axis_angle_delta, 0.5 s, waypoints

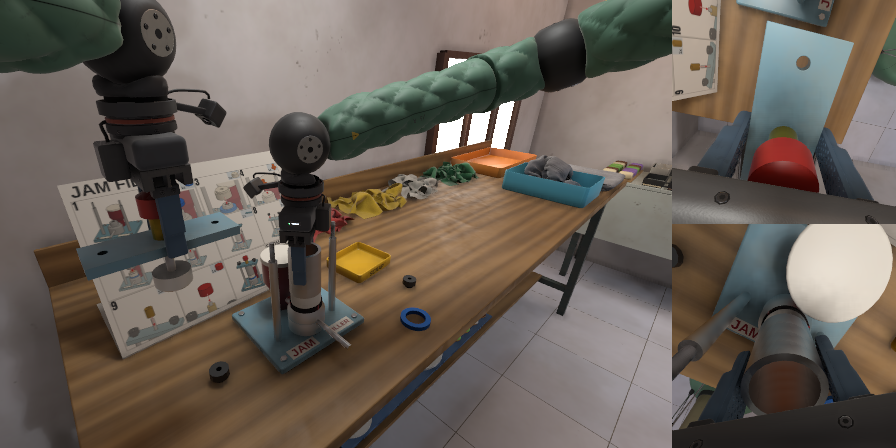R 728 22 137, 0 0 -100, 67 -74 0, 56. L 726 222 261, 0 0 -100, -100 0 0, 58. Base. Camera 330 309 443, 68 -61 -42, -66 -75 2

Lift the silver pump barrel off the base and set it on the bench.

right position: -0.5 -0.2 3.5; rotation: -0.07 0.07 -1.00 0.5; gripper: 4.5
left position: 0.0 -0.3 0.2; gripper: 4.8
base: 0.0 0.0 0.0
